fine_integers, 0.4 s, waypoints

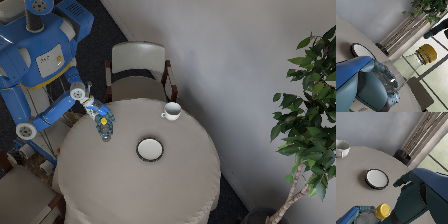R 469 12 970, 0 20 -98, 99 16 3, 71, tips 15 -12 123, 15 105 124, 6 44 74. L 484 -14 837, 55 -84 0, -84 -55 6, 3, tips 14 -37 120, 23 -57 120, 4 -51 116. Base. Camera 1209 -778 2402, -27 56 -78, 81 58 13
46867,1180,96952,-19376,-22910,-2323,7140,1512,-1182,12313,1539,10542,12353,650,4374,7412,48426,-1377,83704,16331,-8212,15815,254,1388,-3676,11958,2283,-5748,12032,450,-5112,11559,0,0,0

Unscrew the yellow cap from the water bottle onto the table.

46848,1548,96850,-19688,-24447,-73,7102,1517,-1183,12328,1545,10562,12347,651,4376,7424,48400,-1397,83755,16360,-8231,15775,0,2094,-7160,10156,2012,-4054,11483,450,-4881,11437,-19,-2,3
